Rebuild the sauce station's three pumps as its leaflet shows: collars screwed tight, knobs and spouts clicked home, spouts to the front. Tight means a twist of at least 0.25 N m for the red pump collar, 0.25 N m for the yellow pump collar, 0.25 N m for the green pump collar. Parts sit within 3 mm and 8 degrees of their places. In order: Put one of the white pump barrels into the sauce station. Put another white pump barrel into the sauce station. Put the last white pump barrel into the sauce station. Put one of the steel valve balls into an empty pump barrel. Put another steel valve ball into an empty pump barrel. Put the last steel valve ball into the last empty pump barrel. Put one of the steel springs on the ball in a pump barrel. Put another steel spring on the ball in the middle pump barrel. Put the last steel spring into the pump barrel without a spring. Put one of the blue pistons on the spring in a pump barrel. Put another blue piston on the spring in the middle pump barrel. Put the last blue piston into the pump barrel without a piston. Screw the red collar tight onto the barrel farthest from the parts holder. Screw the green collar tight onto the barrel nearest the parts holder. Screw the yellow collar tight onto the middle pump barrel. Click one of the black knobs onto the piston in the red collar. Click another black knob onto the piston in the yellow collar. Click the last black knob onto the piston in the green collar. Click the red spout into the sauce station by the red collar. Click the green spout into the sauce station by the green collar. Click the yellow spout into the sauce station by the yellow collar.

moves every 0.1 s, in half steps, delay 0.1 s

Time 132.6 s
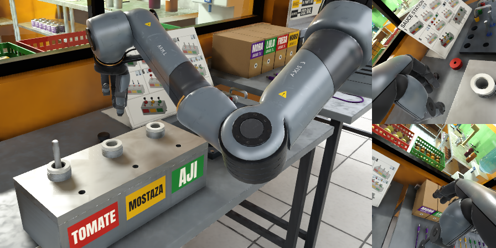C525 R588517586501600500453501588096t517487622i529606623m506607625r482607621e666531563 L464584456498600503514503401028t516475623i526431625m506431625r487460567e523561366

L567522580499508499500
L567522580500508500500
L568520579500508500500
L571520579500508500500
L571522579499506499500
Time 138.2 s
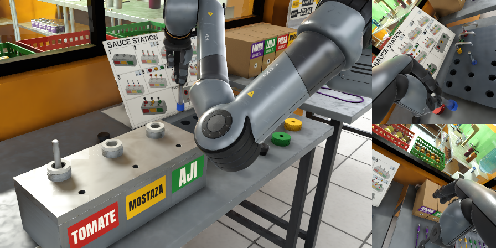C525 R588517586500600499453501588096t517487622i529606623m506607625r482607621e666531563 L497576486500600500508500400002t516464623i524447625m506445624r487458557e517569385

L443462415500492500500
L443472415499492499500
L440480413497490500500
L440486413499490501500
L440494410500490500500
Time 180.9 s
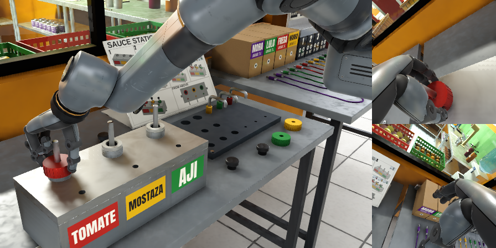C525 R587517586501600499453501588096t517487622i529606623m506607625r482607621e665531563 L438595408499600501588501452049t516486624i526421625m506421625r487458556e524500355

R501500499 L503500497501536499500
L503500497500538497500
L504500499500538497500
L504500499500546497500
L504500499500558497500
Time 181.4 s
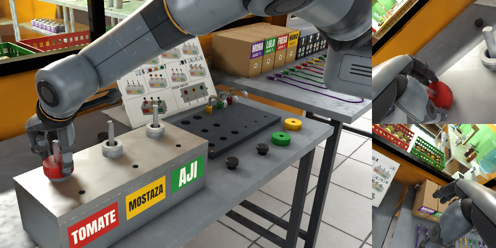C525 R587517586501600499453501588096t517487622i529606623m506607625r482607621e665531563 L438595408499600501565502424049t517486624i526421625m506421625r486458556e522502356

L504498499500564497500e468526519
L504498499501574496500
L501500499501592496500
L503500497501604499500t503485498m500510498r500499500e440562558
L503500497501606499500
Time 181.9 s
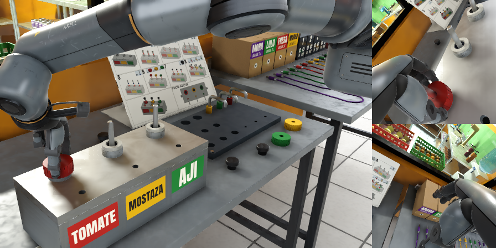C525 R587517586500600500453501588096t517487622i529606623m506607625r482607621e666531563 L438595408500600501504501400049t516486624i526421625m506421625r486458556e512511362

L501500499499596499500
L503500497499576499500
L504500499499550499500
R504498499 L504498499499522499500
hold
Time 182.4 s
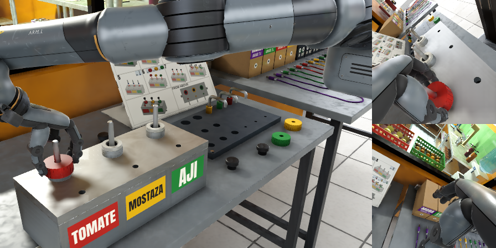C525 R587517586501600499453501588096t517487622i529606623m506607625r482607621e665531563 L437595408502600501432502426049t517487624i526422625m506422625r486457556e500523380

hold
Lt502486498i499507499m500507498
L503500497t501495500i500503500m500503500
L503500497500496500500t500501500i500499500m500499500
L503498497500492500500t500501500
L501500499500476500500t500501500i500498500m500498500
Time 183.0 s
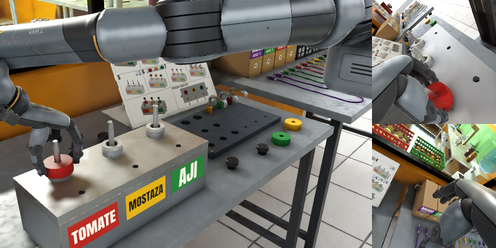C525 R588517586501600499453501588096t517487622i529606623m506607625r482607621e665531563 L438595408502600501431502427051t516489624i526422625m506422625r486457556e500524380

L500500500500456500500t501502500i500497500m500498500
L497498500500428500500t501505500i501494500m500494500r500500501e536460438
L499498501500404500500t500506500i501491500m500490499r500501505
L500496500501392501500t500504500i501493500m500491499r500503506
L503498500501392501500t500501500m500496499r500502507
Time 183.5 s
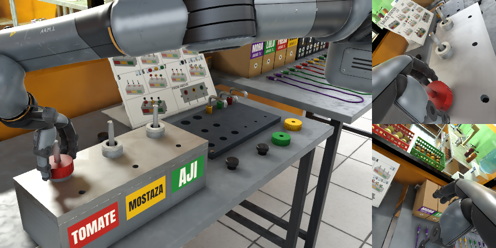C525 R587517586501600499452501588096t517487622i529606623m506607625r482607621e666530562 L438596408502600500485501401065t517495624i527414625m506413625r487458559e507516368

L501496501501406501500i500499500r500501505
L501500504501422501500m500502500r500500504
L500500503501430501500
L500500500501440501500e531478486
L500498500501452501500
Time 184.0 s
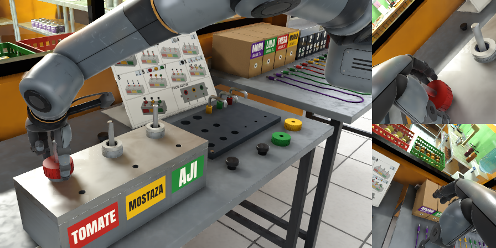C525 R588517586501600499453501588096t517487622i529606623m506607625r482607621e666530562 L438596408501600500558500419067t517495624i527412625m506412624r487459566e519502357

L500496503501458501500
L501498501501460501500
L501500504501462501500
L500500503501460501500
L501500501501456501500
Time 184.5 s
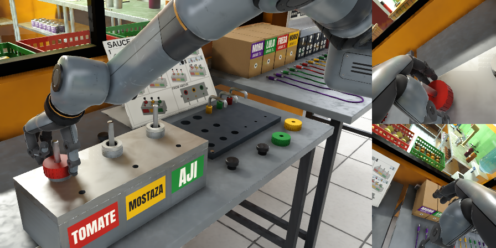C525 R588517586501600499453501588096t517487622i529606623m506607625r482607621e666530563 L438595408500600501585500447067t517495624i527412625m506412624r487459566e523500355

L501500501501450501500
L499498501501448501500
L499498501501442501500
L499500501501422501500
L499500501501402501500
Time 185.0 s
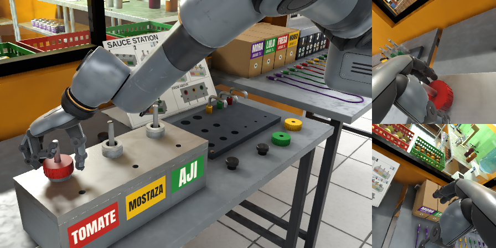C525 R588517586500600500453501588096t517487622i529606623m506607625r482607621e666531563 L438595408499600501600501495067t517495624i527412625m506412624r487459566e523501355

L500500503500394500500
L500500503499392499500e446554537
L500500503499392499500
L500500503499392499500
L501502501499392499500e449552565
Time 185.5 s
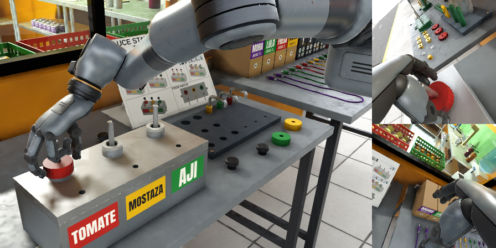C525 R588517586500600500453501588096t517487622i529606623m506607625r482607621e666531563 L437595408498600500559501581067t517495624i527412625m506412624r487459566e511513363

L501502501500392497500
L501500501500392497500
L500500503500396497500
L501502504500416497500e475522557
L503502503500442497500
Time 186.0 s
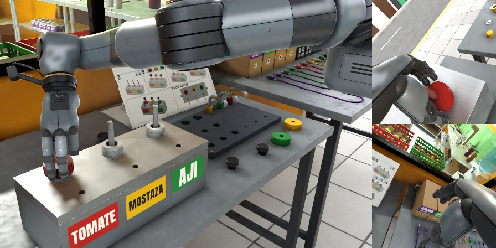C525 R588517586500600500453501588096t517487622i529606623m506607625r482607621e666531563 L437595408499600498465501594066t517495624i527412625m506412624r487459566e500525380

L503498500500470500500
hold
hold
hold
Lt500497500i500502500m500503500
R500500500 Lt500496500i500503500m500505500
